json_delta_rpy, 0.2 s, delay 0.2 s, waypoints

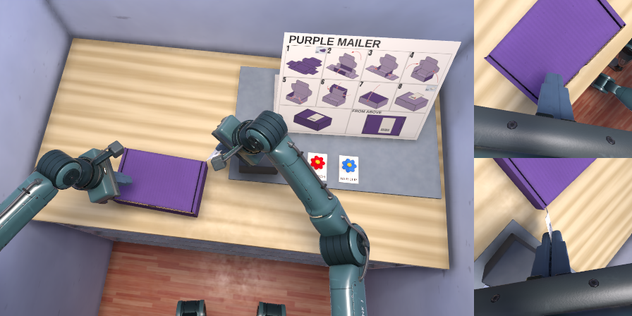R 577 23 206, 15 44 -89, 51 74 45, 0. L 502 257 159, 15 -31 -94, -92 -40 -1, 0. Base. Camera 286 -24 1026, 31 1 -95, 3 -100 -1

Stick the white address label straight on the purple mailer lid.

{"right": {"position": {"x": -70.0, "y": 50.5, "z": -15.0}, "rotation": {"roll": 7.3, "pitch": -4.6, "yaw": -22.7}}, "left": {"position": {"x": 35.2, "y": -4.4, "z": -6.5}, "rotation": {"roll": -6.7, "pitch": -2.6, "yaw": 2.3}}, "base": {"forward": 0.0, "left": 0.1, "turn_left": 0.0}}
